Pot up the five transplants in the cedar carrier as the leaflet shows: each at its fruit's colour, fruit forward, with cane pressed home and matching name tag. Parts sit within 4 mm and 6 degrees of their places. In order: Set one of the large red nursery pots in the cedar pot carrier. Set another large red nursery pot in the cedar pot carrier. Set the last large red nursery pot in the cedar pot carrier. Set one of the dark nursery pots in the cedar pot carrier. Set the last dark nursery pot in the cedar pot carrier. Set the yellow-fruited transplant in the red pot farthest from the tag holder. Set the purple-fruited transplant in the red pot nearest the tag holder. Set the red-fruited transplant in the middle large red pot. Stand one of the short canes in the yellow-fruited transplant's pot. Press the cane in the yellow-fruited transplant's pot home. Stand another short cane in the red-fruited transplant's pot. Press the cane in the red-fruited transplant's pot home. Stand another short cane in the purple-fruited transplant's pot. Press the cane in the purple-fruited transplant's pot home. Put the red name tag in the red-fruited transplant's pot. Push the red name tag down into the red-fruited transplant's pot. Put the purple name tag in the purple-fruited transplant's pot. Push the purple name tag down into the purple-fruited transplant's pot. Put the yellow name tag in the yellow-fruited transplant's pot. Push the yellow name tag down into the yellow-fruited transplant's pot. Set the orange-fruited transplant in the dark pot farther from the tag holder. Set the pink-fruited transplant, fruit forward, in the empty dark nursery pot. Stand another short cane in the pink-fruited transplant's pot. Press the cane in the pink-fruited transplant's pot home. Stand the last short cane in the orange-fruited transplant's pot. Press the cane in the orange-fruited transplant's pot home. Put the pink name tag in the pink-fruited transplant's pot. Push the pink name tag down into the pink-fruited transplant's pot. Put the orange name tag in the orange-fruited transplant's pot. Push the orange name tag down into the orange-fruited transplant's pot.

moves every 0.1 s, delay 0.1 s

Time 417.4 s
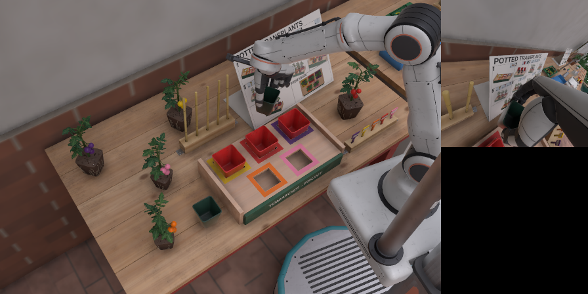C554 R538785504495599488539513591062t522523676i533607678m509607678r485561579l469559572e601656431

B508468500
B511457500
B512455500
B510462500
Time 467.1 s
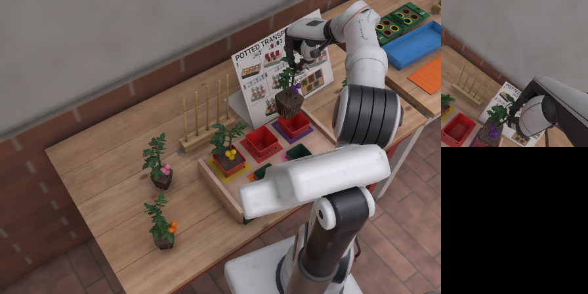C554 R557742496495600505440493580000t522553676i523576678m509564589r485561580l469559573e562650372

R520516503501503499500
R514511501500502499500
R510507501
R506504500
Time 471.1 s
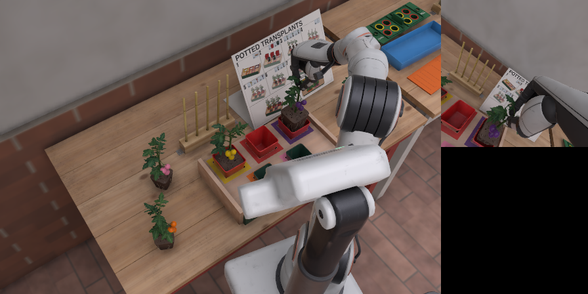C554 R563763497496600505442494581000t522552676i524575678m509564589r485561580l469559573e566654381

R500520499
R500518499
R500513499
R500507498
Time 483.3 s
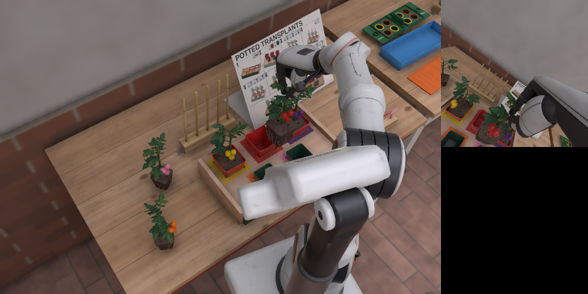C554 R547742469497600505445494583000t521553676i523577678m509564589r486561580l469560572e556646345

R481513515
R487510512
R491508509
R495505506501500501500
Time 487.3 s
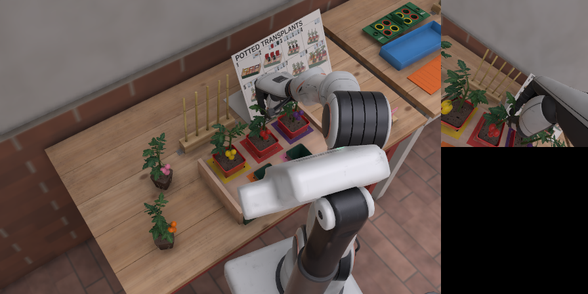C554 R535776478497600506449493586000t521553676i523576678m509564589r486561580l469560572e557649368

Rt500499500i500502500
Rt500499500i500502500
Rt500498500i499503500
Rt500494500i499507500m500499502r500499502l500499502
Rt500489500i498513500m500501505r500500505l500500504
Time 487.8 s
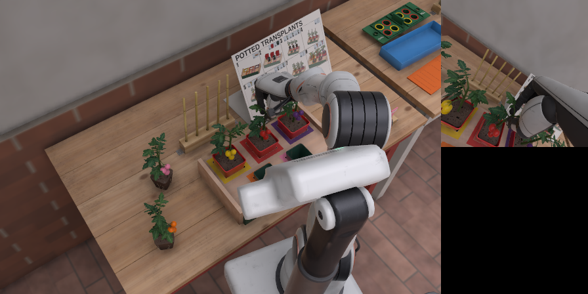C554 R535776478497600506449493586000t521550676i523579678m509564589r486561580l469560572e557649368

Rt501485500i499516500m500500507r500498505l500498505
Rt500488500i499514500m500496508r500495506l501497508
Rt500494500m500498509r500497506
Rm499499507r500498505l501500502
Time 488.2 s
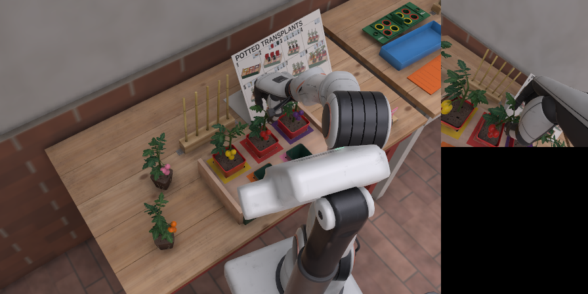C554 R535776478497600506449493586023t521535676i522596678m509563597r486558586l469557579e557649368

Rm499500503r500500503l501500502
Rm500500503r500500503
hold
Rr500501502l500499502
hold
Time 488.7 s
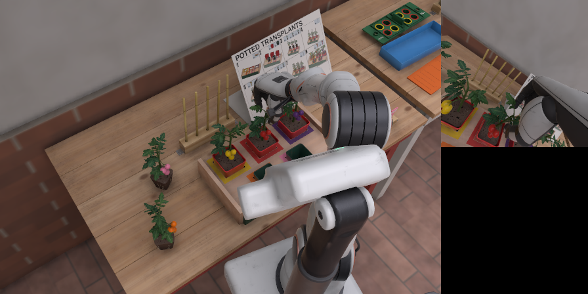C554 R535776478497600506449493586026t521533676i521600678m509561604r486556592l470556583e557649368

R501497499
R501486499
R500473499
R500463499
R497459501500499500500t500502500i500498500
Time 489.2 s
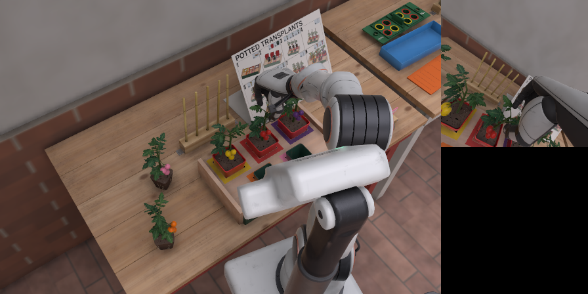C554 R535770478496600506449493586026t521533676i521600678m509561605r486557594l469555585e557648364

R484465508500496500500m500501500l501500499
R468474515500492500500t501506499i501494499m500501497r500501497l501501497
R459484520499490500500t500499500i500499500m499500500r500501500l501500500
R455490523499489500500t500502500i500497500m499500500r499500500l501500500
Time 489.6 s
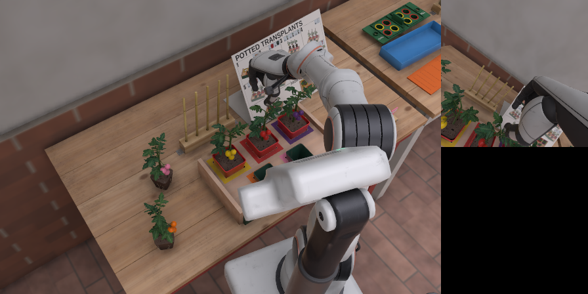C554 R531757480496600507445493584024t521535676i522598678m509562605r486557593l470555584e556647361

R454495523500489501500t499499501i499501501m500500502r500500502l500500502
R453498523501489501500t500502500i500498500m500500501r500500501l500500501
R453501523501488501500t500499500i499501500
R454505522501488502500t500499500
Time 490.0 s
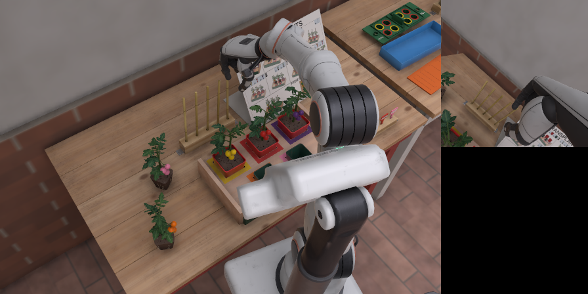C554 R508753491497600504431495572021t521537676i522597678m509562605r486557594l470556585e552651374

R457509521501489502500
R460511520501491502500
R468510515501493502500
R478508510501495502500
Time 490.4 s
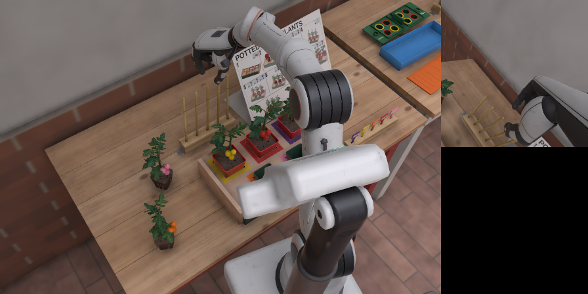C554 R489757501496600503420495559022t521536676i521597678m509562605r486557594l470555585e546658389

R490503505
R498500501501499501500
hold
hold
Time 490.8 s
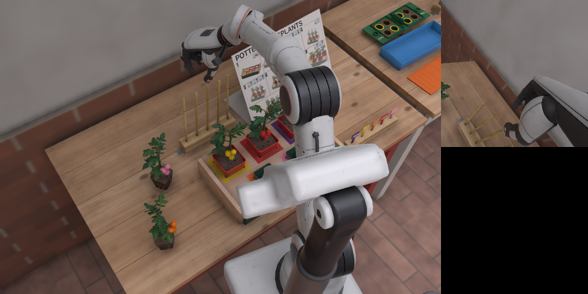C554 R483759503495600503417494555022t521536676i521597678m509562605r486557594l470555585e543662394

hold
hold
hold
R492500488
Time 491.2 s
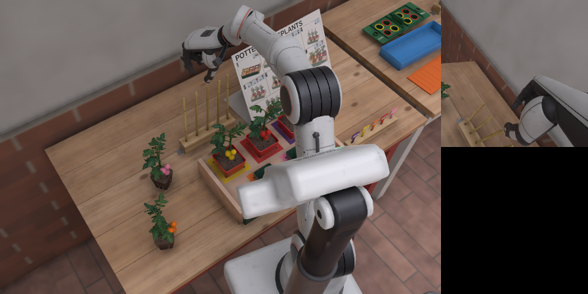C554 R483759503495600503417494555022t521536676i521597678m509562605r486557594l470555585e543661394

R484501476
R478502468
R477504467t500502500i500497500
R480511472t500508500i500491500
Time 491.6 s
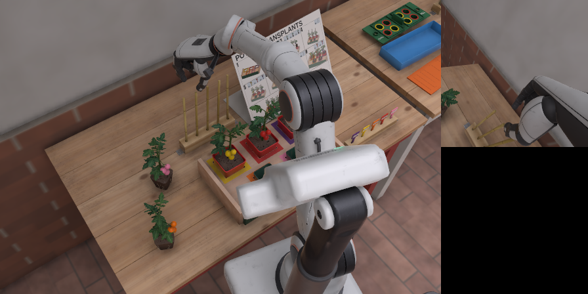C554 R476760493494600504417493555022t521536676i521597678m509562605r486557594l470555585e542658388

R487518481t500511500i501487500
R494522490t500511500i501487500
R499520496500500501500t500510500i501494500
R502511499t500503500i500496500
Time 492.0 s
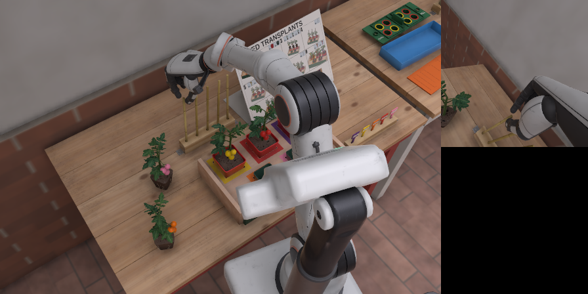C554 R470768486495600504417494555003t521548676i523583679m509562605r486557594l470555585e540657385

R502502500t500503500
Rt500501499i500495498r500500499l500500499
Rt500501500i501497500r500499500l501500500
Rt500504500i501496500
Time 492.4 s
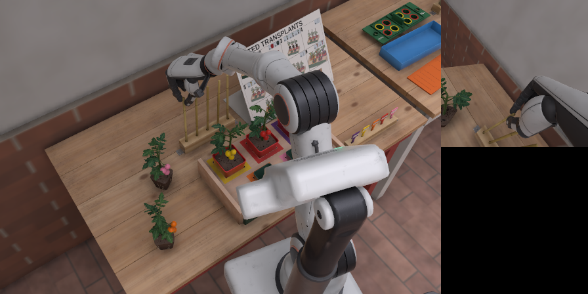C554 R471770486494600504417493555000t521552676i523580678m509562605r486557594l470555585e540658387

Rt500503499i500498499
Rt501506498i501494497m500500496r500501497l500501497
Rt501509497i501491496r500500496l501500496
Rm500500495r500500496l501500496
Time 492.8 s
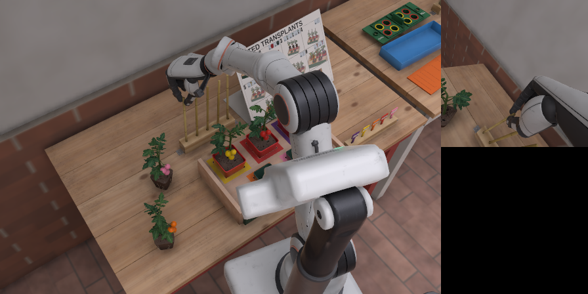C554 R471770486494600504417493555000t521553676i523578677m509562603r486557592l470556583e540658387

Rt501509497m500500495r500500496l501501496
Rr500500496l501501496
Rm500500496r500501496l500501497
R501497499m500500496r500501496l500500497
